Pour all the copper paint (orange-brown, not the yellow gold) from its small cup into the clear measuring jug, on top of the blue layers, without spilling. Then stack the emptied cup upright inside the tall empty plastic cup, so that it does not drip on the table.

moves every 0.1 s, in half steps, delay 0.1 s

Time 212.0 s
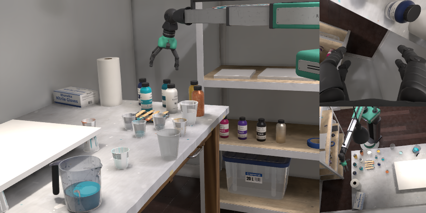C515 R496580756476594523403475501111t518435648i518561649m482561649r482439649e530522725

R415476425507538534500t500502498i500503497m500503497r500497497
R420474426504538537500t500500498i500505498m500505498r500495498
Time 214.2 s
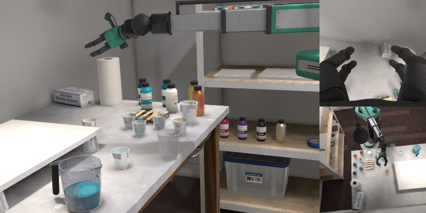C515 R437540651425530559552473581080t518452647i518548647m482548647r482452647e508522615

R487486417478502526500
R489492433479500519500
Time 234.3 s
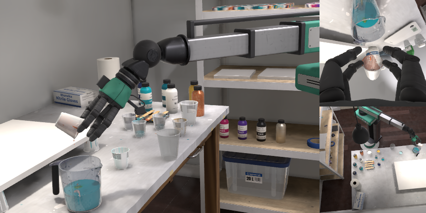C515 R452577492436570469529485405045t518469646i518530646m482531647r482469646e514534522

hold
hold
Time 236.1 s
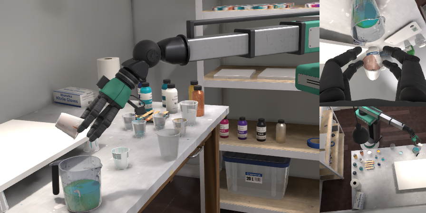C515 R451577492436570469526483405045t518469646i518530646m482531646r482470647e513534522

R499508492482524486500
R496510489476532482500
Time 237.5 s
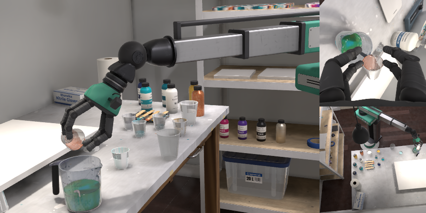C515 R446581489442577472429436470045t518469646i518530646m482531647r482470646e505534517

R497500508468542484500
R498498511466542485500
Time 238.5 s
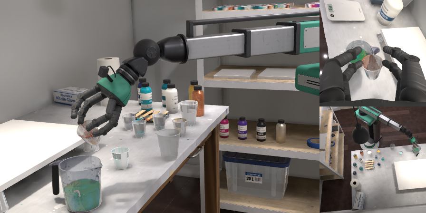C515 R451572502431561462434470569045t518469646i518530646m482530646r482469647e517534535

R530432538448514516500m500484496r500517496
R534428549451508517500
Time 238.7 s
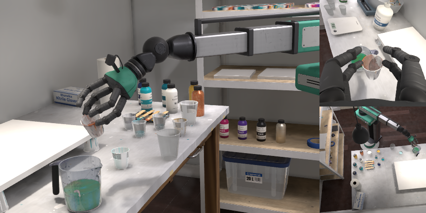C515 R454564506426549455440481578045t518469646i518530646m482530646r482469647e523534543

R538428558455502517500
R544434571462496517500m500485496
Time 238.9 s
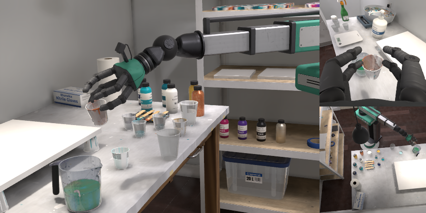C515 R457558510423540450442489581045t518469646i518530646m482530646r482469647e527534547

R552446579471490513500
R556464584482486509500
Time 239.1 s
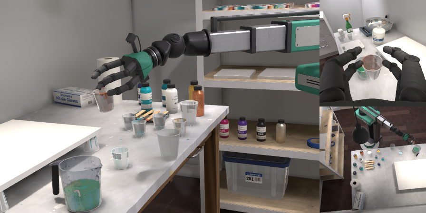C515 R463551518422528444441497580045t518469646i518530646m482530646r482469647e533534557

R561482586491486505500
R565494584496486501500r500518496
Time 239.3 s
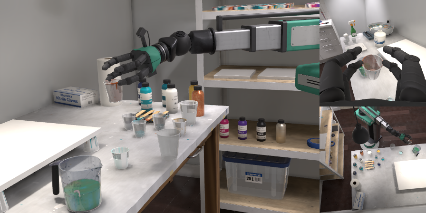C515 R469548528425523438437500577045t518469646i518530646m482530646r482469647e538534568

R567498584498484501500
R567500584500484500500m500485496
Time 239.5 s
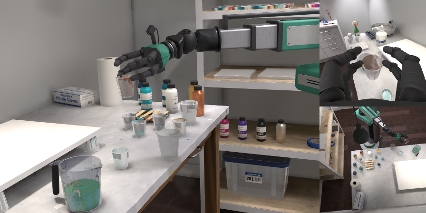C515 R477547537428522434432500574045t518469646i518530646m482530646r482469647e544534579

R570500580500486500500
R571500573500488500500
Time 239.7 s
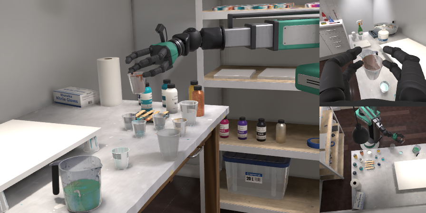C515 R484547546432522430428500570045t518469646i518530646m482530646r482469647e550534589

R566500567500488500500
R558502555500490500500r500517495
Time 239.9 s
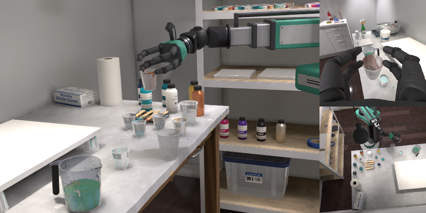C515 R494547556436522426424500565045t518469646i518530646m482531646r482469647e559534601

R546502542500492500500
R532502528500494500500
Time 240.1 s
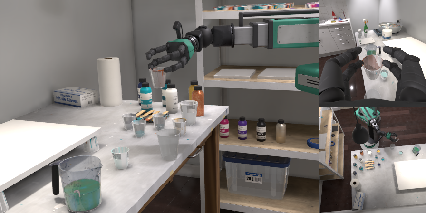C515 R500547561439522424422500563045t518469646i518530646m482531646r482470646e563534606

R520502518500496500500
R510500509
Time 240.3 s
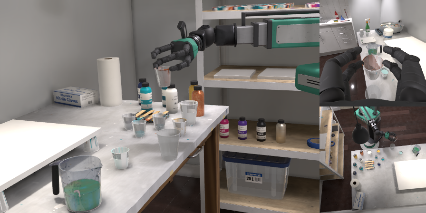C515 R502547563440522423422500562045t518469646i518530646m482531646r482470646e564534608

R503500503
hold
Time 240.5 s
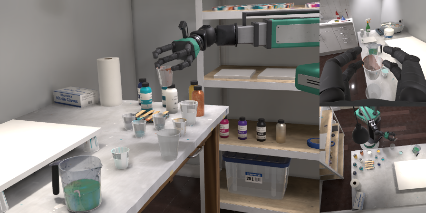C515 R503547563440522423421500562045t518469646i518530646m482531646r482470646e565534609

hold
hold
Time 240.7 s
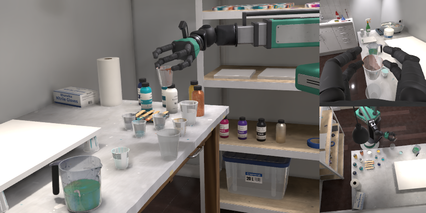C515 R503547563440522423421500562045t518469646i518530646m482531646r482470646e565534609

hold
Rr500516496
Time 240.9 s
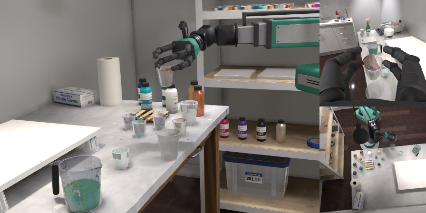C515 R503547563440522423421500562045t518469646i518530646m482531646r482470646e565534609

hold
hold
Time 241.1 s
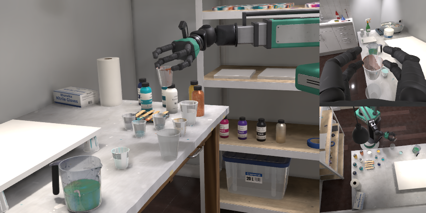C515 R503547563440522423421500562045t518469646i518530646m482531646r482470646e565534609

hold
hold
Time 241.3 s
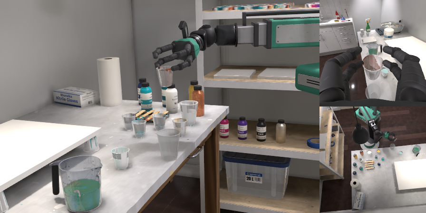C515 R503547563440522423421500562045t518469646i518530646m482531646r482470646e565534609

hold
Rm500483496
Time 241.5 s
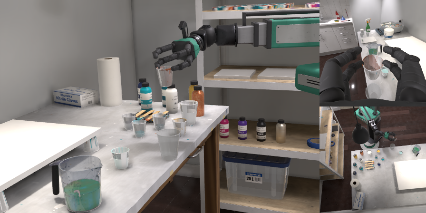C515 R503547563440522423421500562045t518469646i518530646m482531646r482470646e565534609

hold
hold
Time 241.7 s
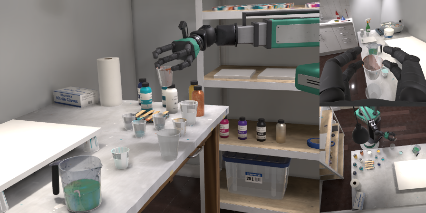C515 R503547563440522423421500562045t518469646i518530646m482531646r482470646e565534609

R500502500
R500510500e500508500
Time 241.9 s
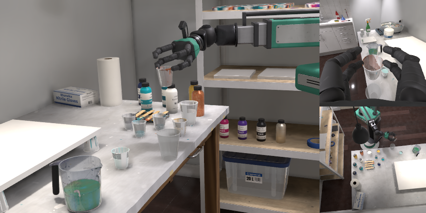C515 R503547563440522423421500562045t518469646i518530646m482531646r482470646e565534609

R500520500e500520500
R500530500e500530500
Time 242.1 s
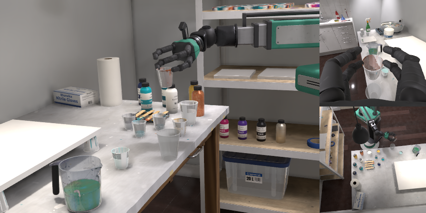C515 R503549563440522423421500562045t518469646i518530646m482531646r482470646e565536609

R500540500e500536500
R500550500e500542500
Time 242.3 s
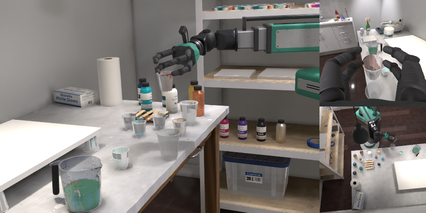C515 R503554563440522423421500562045t518469646i518530646m482531646r482470646e565540609

R500558500e497544499
R500552500r500515497e497542499
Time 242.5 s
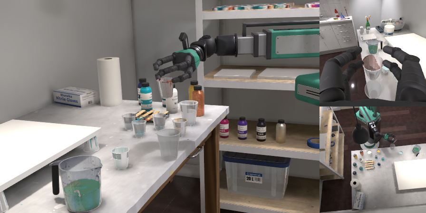C515 R503560563440524423421500562045t518469646i518530646m482531646r482470646e565545609

R500550500e500542500
R500548500e500542500
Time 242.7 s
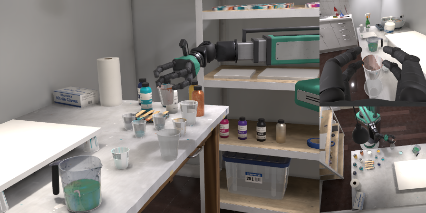C515 R503565563440524423421500562045t518469646i518530646m482531646r482469647e565550609

R500550500m500483496e500542500
R500548500e500542500
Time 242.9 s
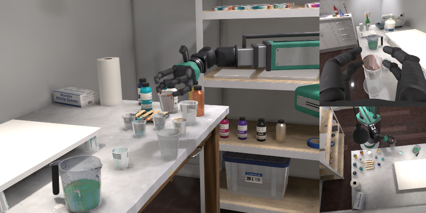C515 R503569563440524423421500562045t518469646i518530646m482531646r482469647e565553609

R500546500e500542500
R500548500e500542500
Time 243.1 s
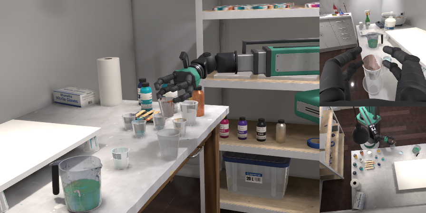C515 R503575563440523423421500562045t518469646i518530646m482530646r482469647e565560609

R500550500r500516496e500542500
R500550500e500542500
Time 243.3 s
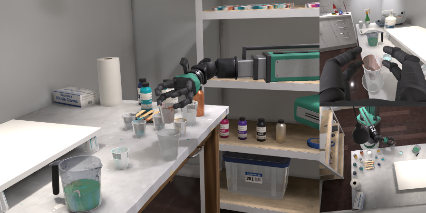C515 R503580563440524423421500562045t518469646i518530646m482530646r482469647e565565609

R500548500e500542500
R500548500e500542500
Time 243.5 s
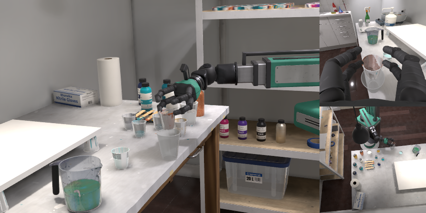C515 R503585563440524423421500562045t518469646i518530646m482530646r482469647e565570609

R500548500e500542500
R500546500e500542500
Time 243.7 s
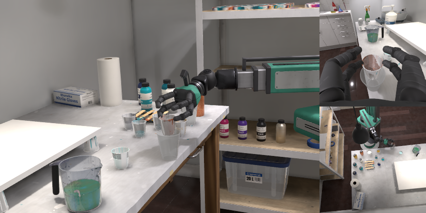C515 R503589563440524423421500562045t518469646i518530646m482530646r482469647e565573609

R500538500e501542502
R500526500e501532502
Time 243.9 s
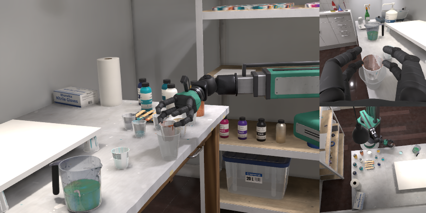C515 R503593563440523423421500562045t518469646i518530646m482530646r482469647e565578609

R500514500e500514500
hold
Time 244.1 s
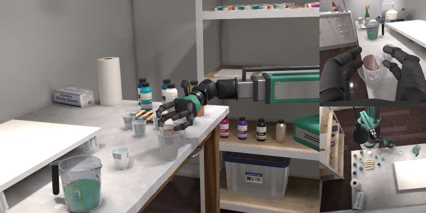C515 R503596563440522423421500562045t518469646i518530646m482530646r482469647e565582609

hold
hold
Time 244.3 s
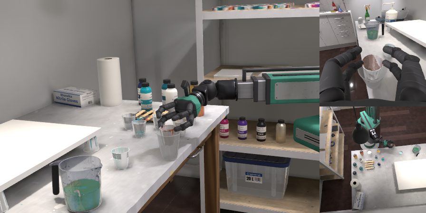C515 R503596563440522423421500562045t518469646i518530646m482530646r482469647e565582609

hold
R500500500r500517495
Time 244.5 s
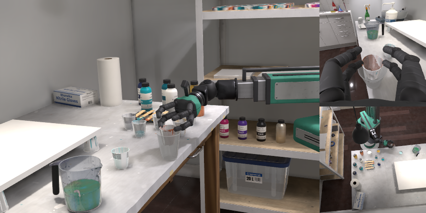C515 R503596563440522423421500562045t518469646i518530646m482530646r482469647e565582609

hold
hold
